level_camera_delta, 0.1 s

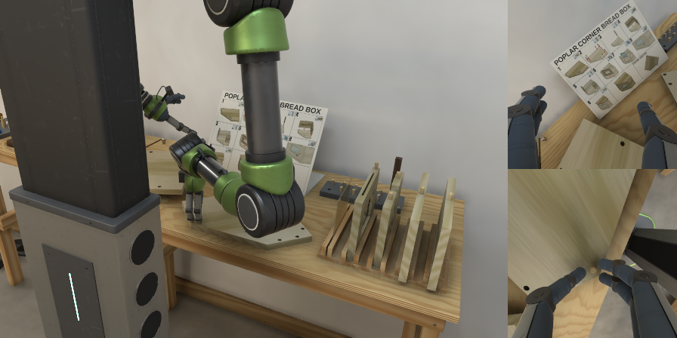R -147 625 1040, 0 100 0, -7 0 -100, 18, tips 0 -18 146, 12 17 146, -12 16 146. L -211 422 1319, 67 40 63, 39 54 -75, 126, tips 0 75 145, 12 -74 147, -12 -74 147. Base. Camera 654, 1 42 91, 100 -2 0

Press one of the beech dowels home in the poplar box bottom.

R500482498500500500501t500500500i500500500m500500500 L500500500 B500500500
